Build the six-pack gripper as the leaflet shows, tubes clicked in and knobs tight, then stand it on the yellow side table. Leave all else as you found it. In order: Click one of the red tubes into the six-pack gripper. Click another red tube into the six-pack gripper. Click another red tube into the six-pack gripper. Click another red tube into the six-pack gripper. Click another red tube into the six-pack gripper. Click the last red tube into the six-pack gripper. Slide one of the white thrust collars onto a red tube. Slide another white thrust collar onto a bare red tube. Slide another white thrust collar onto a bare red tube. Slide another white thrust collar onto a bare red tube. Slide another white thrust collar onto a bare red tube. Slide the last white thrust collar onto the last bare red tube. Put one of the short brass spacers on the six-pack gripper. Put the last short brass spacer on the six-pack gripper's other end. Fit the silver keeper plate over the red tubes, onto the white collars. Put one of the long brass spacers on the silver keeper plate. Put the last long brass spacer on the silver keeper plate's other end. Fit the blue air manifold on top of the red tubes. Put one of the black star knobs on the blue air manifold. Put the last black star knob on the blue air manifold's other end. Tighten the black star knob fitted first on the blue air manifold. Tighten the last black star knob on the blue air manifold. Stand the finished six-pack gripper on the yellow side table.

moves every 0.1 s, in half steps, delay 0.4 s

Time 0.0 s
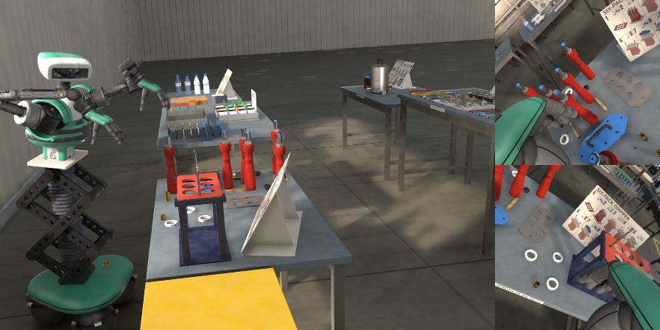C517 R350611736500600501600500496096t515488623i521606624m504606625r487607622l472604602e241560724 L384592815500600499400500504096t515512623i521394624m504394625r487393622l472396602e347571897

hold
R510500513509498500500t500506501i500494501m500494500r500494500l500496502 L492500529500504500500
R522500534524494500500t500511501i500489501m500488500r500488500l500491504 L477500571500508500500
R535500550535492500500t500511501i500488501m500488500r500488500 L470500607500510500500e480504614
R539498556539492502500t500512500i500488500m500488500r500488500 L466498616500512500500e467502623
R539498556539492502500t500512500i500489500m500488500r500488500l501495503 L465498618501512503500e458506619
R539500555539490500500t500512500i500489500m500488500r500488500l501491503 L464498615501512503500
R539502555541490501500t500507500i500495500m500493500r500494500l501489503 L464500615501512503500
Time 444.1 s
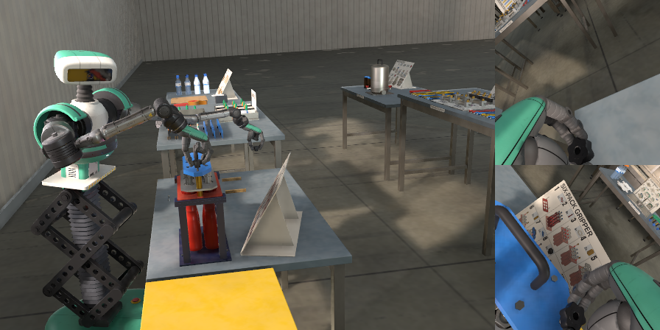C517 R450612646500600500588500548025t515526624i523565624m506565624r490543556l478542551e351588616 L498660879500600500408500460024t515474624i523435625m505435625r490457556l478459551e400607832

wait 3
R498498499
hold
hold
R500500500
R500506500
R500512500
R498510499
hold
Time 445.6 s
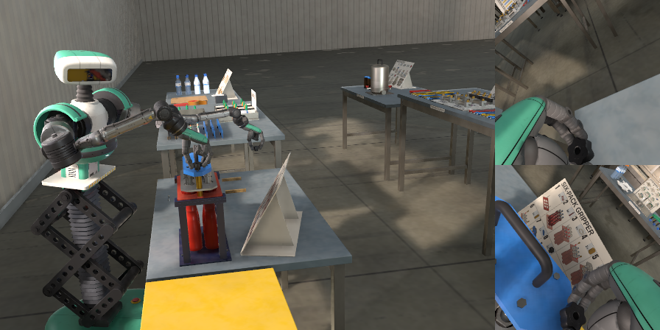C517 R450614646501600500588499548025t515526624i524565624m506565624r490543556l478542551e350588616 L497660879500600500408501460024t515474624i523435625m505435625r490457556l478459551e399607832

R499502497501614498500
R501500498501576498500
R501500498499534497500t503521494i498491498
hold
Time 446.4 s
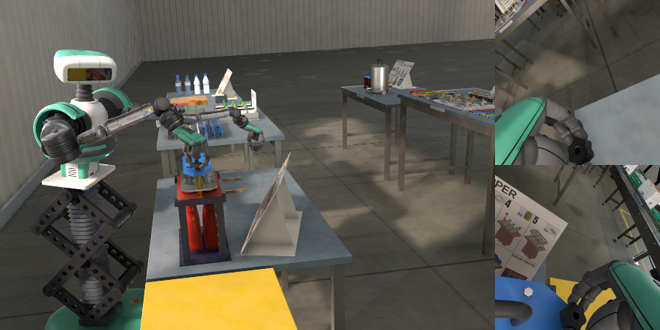C517 R450614646501600500595499468025t514526624i523565625m506565624r490543556l478542551e351585616 L498660879500600500408500460024t515474624i523435625m505435625r490457556l478459551e400606832

R496496500t500499500i500501500m500501500
R498496499t500498500i500501500m500501500
R503496499t500498500i499501500m500501500
R504498500t500497500i500502500m500502500
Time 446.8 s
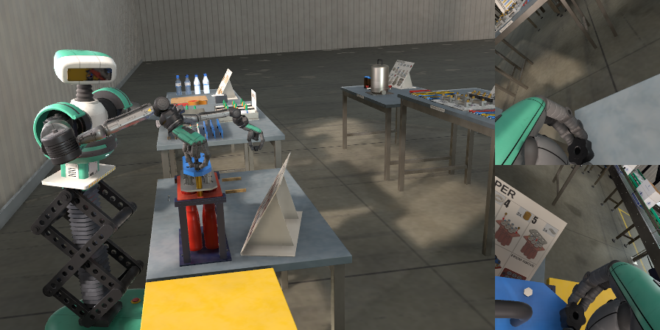C517 R450614646501600500595499468026t515526624i523566625m506567625r490543556l478542551e351585616 L498660879500600500408500460024t515474624i523435625m505435625r490457556l478459551e400606832

R507498499t500492500i500508500m500508500r500498503l500499503
R505500498t500488500i501514500m500514500r500497504
R505500498t501484500i500518500m500518500r500498506l501498506
R505500498i500513500l500499503
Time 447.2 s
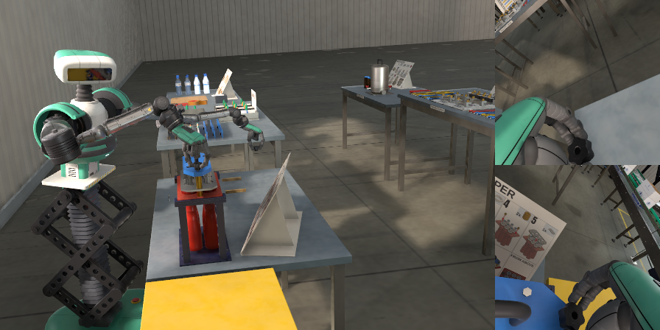C517 R450613646501600500595499468031t514523624i523568625m506568625r490543556l478542551e351585617 L497660879500600500408501460024t515474624i523435625m505435625r490457556l478459551e400606832

R505498498i500507500
R505498498r500500502l500500502
R505500498r500500502
R505500498r500500502
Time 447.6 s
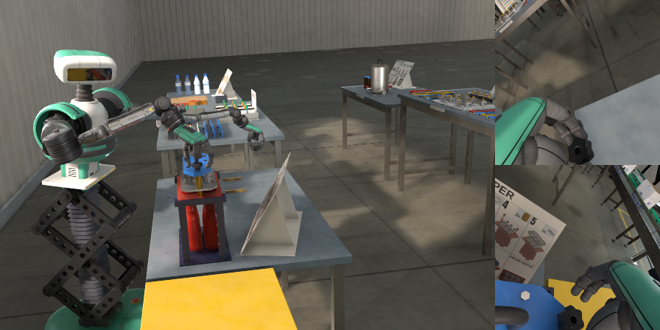C517 R451613646501600500595499468064t515508625i523586625m506586625r490541562l479539556e352585617 L498660879500600500408501460024t515474624i523435625m505435625r490457556l478459551e400606832

R505500498r500500502l501500502
R509498500r500500502
R524498510
R538500519
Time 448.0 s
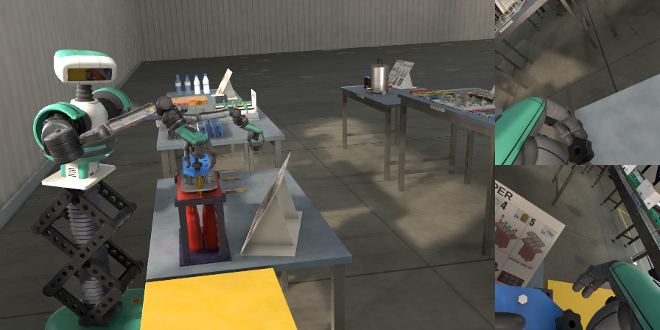C517 R452613645501600500595499468068t515505624i524588625m506588625r490541564l478539558e353585617 L498660879500600500408501460024t515474624i523435625m505435625r490457556l478459551e400606832

R547500512
R547500492500500500500t501504500
R537500470t500507501
R518500455t498509501
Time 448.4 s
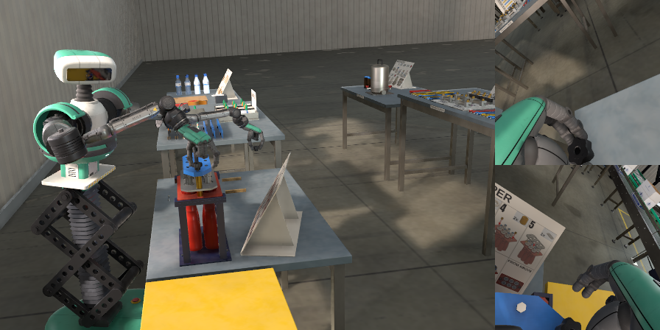C517 R456613647501600500595499468072t514502624i524588625m506588625r490541566l479539559e357585619 L497660879500600500408501460024t515474624i523435625m505435625r490457556l478459551e400606832

R491500450t494509500
R470502454t491505500
R454502475t489499499
R449504502t491492500
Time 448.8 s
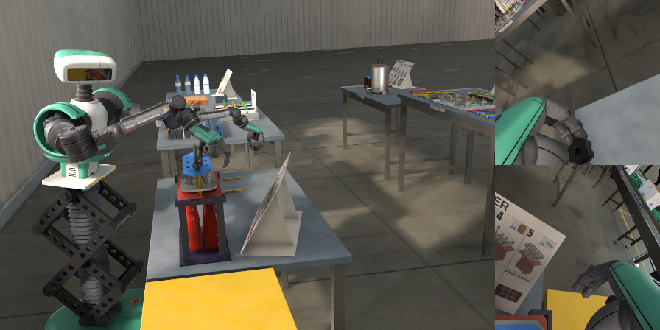C517 R464613644500600500595500468069t522504625i524588625m506588625r490541566l479539559e362585622 L498661879500600500409500460024t515474624i523435625m505435625r490457556l478459551e400606832

R459502528t495489500
R479500543t499489500
R506498546t503491500e518492508
R528500536t504495500 Le502500501
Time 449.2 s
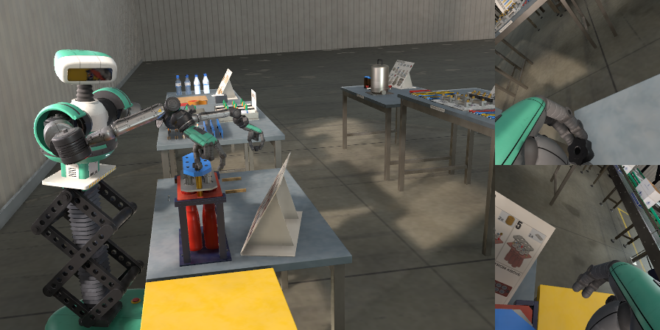C517 R457613639501600500595499468058t511515624i524588625m506588625r490541566l479539559e355586618 L498660878500600500408501460024t515474624i523435625m505435625r490457556l478459551e400606832

R541500516t507498500
R545498496t508504501
R535500470t505507500
R520500454t500509500
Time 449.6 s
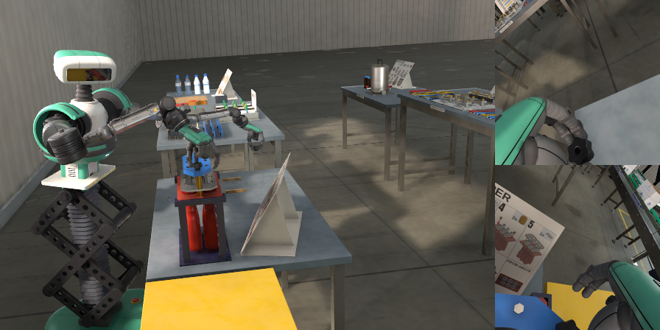C517 R456613646501600500595499468072t507501624i524588625m506588625r490541566l479539559e355586618 L497660879500600500408501460024t515474624i523435625m505435625r490457556l478459551e400607832

R494502449t496509500
R470502454t492507500
R453504473t490501500
R447506496t487493500
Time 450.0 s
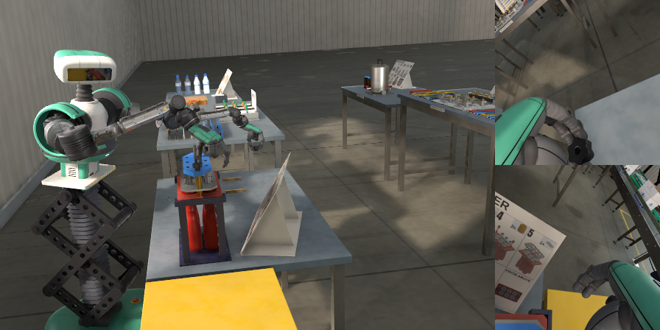C517 R464613644500600500595500468072t524501624i524588625m506588625r490541566l479539559e362585622 L498661879500600500409500460024t515474624i523435625m505435625r490457556l478459551e400606832

R458506525t489486501
R476502544t495483501
R505500548t499486500
R526500540t504491500
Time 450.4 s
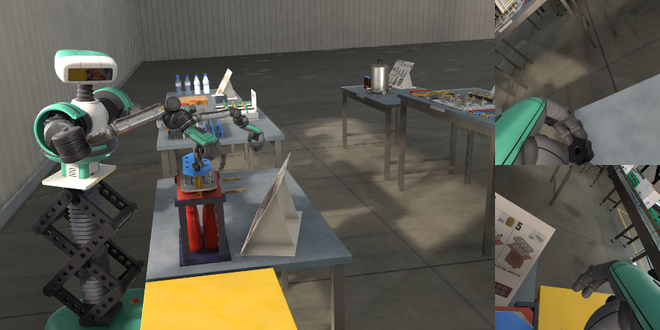C517 R458613638501600500595499467054t514520623i524588625m506588625r490541566l479539559e355585618 L498660878500600500408500460024t515474624i523435625m505435625r490457556l478459551e400606832

R542502519t507496500
R546500494t509502501
R535500470t507506501
R520500454t502508501
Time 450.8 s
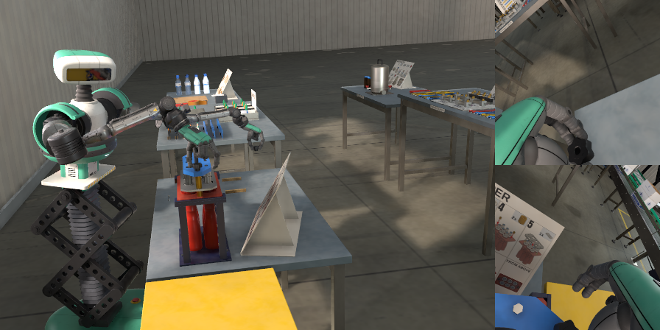C517 R457614647501600500595499468075t506498623i524588625m506588625r490541566l479539559e357586619 L497660879500600500408501460024t515474624i523435625m505435625r490457556l478459551e400606832

R494502449t497510500
R473502453t492510501
R454504471t489506500
R447506492t487496500
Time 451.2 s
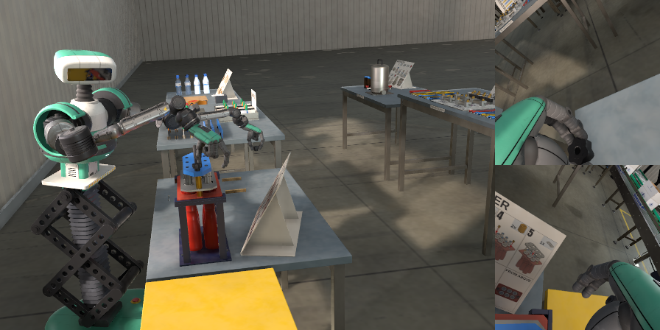C517 R464613645500600500595500468076t524497624i524588625m506588625r490541566l479539559e362586622 L497661879500600500409500460024t515474624i523435625m505435625r490457556l478459551e400606832

R454506519t485486500e472498485
R470508539t484476501e489494495
R497506551t491470501
R523502547t500474499
